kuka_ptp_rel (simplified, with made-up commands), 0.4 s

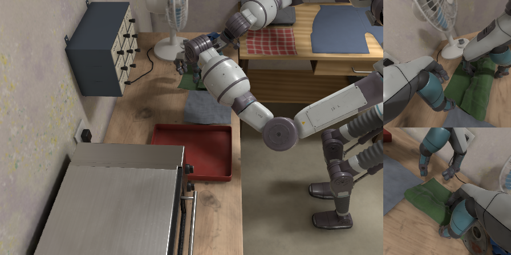R joints 77 53 -62 113 36 -73 58, 726 -221 843, 0 0 -100, 100 -1 0, 62, tips 21 17 153, 30 100 155, 5 99 155. L joints 80 13 -48 84 50 -73 1, 817 -119 892, -3 -5 -100, -66 75 -2, 63, tips 21 -16 153, 30 -100 155, 6 -99 154. Torso joints 436. Base. Camera 677 1075 1855, 8 -67 -74, -100 -7 -4

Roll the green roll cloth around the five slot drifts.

R: PTP_REL {A1 -0.11, A2 -0.06, A3 0.06, A4 -0.07, A5 -0.08, A6 0.03, A7 -0.04}
R: GRIP(61.8)
R: SET_index({index_x 0.0, index_y 0.0, index_z -1.0})
L: GRIP(62.4)
